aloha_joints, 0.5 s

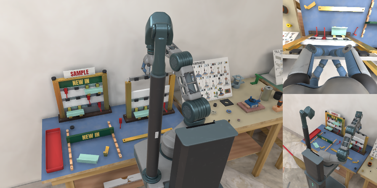R joints 58 -68 33 56 -12 90 -27, 598 -44 340, 0 0 -100, 65 76 0, 20, tips 0 -16 152, 13 0 151, 0 23 155, -22 0 155. Torso joints 594. Base. Camera -700 415 1096, 80 -24 -55, -28 -96 2
[1.011, -1.187, 0.584, 0.984, -0.214, 1.573, -0.477, 0.12, 0.000, -0.016, 0.152, 0.013, 0.000, 0.151, 0.000, 0.023, 0.155, -0.022, 0.000, 0.155, 0.594, 0.000, 0.000, 0.000]

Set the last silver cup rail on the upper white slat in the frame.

[1.089, -1.273, 0.645, 0.923, -0.224, 1.573, -0.454, 0.03, 0.000, -0.006, 0.147, -0.010, 0.002, 0.134, -0.003, -0.011, 0.133, 0.012, 0.003, 0.132, 0.594, 0.000, 0.000, 0.000]
